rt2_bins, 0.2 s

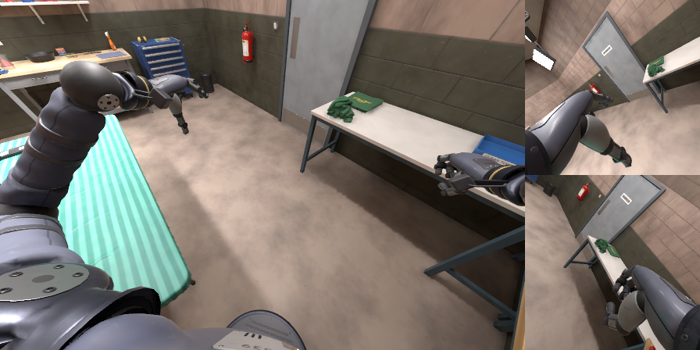R 560 -348 1202, 33 -9 -94, 94 10 32, 11, tips 17 28 106, 18 66 108, 7 43 74, -10 40 66, -22 39 60. L 518 331 1326, 47 -5 -88, -88 8 -47, 96, tips 15 13 123, 24 -106 124, 6 -106 126, -10 -40 66, -22 -39 60. Base. Camera 128 23 1556, 66 19 -72, 27 -96 0

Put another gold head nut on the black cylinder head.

0 128 128 128 128 128 128 225 128 128 128 128 128 128 128 128 128 128 128 128 128 128 128 128 128 128 128 128 128 0 128 128 128 128 128 128 128 128 128 128 128 128 128 128 128 115 128 128
